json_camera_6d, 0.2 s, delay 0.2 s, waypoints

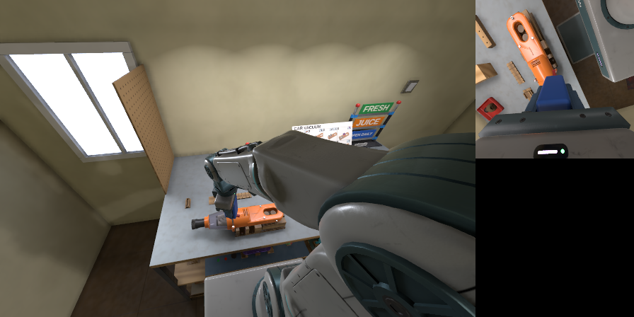R -24 173 562, 8 70 71, -21 70 -68, 42. Base. Head -10 40. Camera 1528, 0 -76 -65
{"arm": {"position": [-0.024, 0.173, 0.562], "rotation": [0.974, 0.101, -0.204, -0.215, 0.704, -0.677], "gripper": 0.042}, "base": [0.000, 0.000, 0.000], "head": [-0.171, 0.701]}

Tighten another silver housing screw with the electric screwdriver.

{"arm": {"position": [-0.014, 0.158, 0.549], "rotation": [0.971, 0.110, -0.211, -0.226, 0.703, -0.675], "gripper": 0.032}, "base": [0.000, 0.000, 0.000], "head": [-0.172, 0.701]}
